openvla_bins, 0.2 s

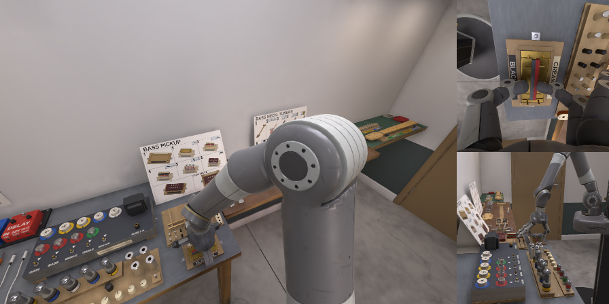R -99 385 714, -4 76 65, -42 -60 68, 13, tips 0 -19 158, 30 123 158, 0 16 160, -30 123 158. Base. Camera 745, 0 -81 -58

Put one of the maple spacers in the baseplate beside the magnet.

128 128 127 128 128 128 21 128 128 128 128 128 128 128 128 128 128 128 128 128 128 128
